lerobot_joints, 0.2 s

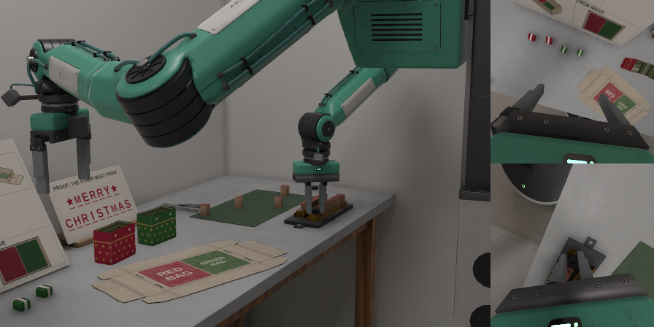R joints 20 66 -75 115 40 -59 -58, 308 -347 44, 0 0 -100, 88 47 0, 22. L joints 41 42 -46 94 56 -98 36, 593 303 234, 0 0 -100, 0 -100 0, 110. Torso joints 829. Base. Camera -117 1284 486, 35 -92 -19, -94 -35 -1
{"right_j1.pos": 20.1, "right_j2.pos": 65.9, "right_j3.pos": -75.2, "right_j4.pos": 114.8, "right_j5.pos": 39.5, "right_j6.pos": -59.1, "right_j7.pos": -58.5, "right_grip.pos": 20, "left_j1.pos": 41.2, "left_j2.pos": 41.8, "left_j3.pos": -45.7, "left_j4.pos": 94.3, "left_j5.pos": 56.1, "left_j6.pos": -98.1, "left_j7.pos": 36.0, "left_grip.pos": 100, "t1.pos": 828.6, "forward.pos": 0.0, "left.pos": 0.0, "turn_left.pos": 0.0}

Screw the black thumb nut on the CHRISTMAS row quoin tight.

{"right_j1.pos": 17.2, "right_j2.pos": 65.2, "right_j3.pos": -71.4, "right_j4.pos": 114.5, "right_j5.pos": 39.7, "right_j6.pos": -60.3, "right_j7.pos": -41.5, "right_grip.pos": 16, "left_j1.pos": 41.2, "left_j2.pos": 41.8, "left_j3.pos": -45.7, "left_j4.pos": 94.3, "left_j5.pos": 56.1, "left_j6.pos": -98.1, "left_j7.pos": 36.0, "left_grip.pos": 100, "t1.pos": 828.6, "forward.pos": 0.0, "left.pos": 0.0, "turn_left.pos": 0.0}
